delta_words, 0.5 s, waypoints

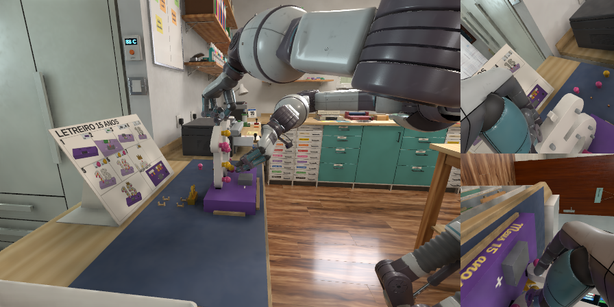R 33 246 724, -81 58 1, -1 0 -100, 13, tips 22 35 153, 23 82 155, 8 54 90. L -42 105 751, -1 100 0, 85 1 -53, 0, tips 30 -54 100, 26 -60 154, 8 -55 93. Base. Camera 354, 0 27 96, 100 0 0

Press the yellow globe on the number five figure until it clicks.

R right 2 down 3 near 23 tipaway 1 cw 6 tipleft 24 open 1t499500501i500500500m500501502 L right 0t500499500i500501500m500500500 B500500500
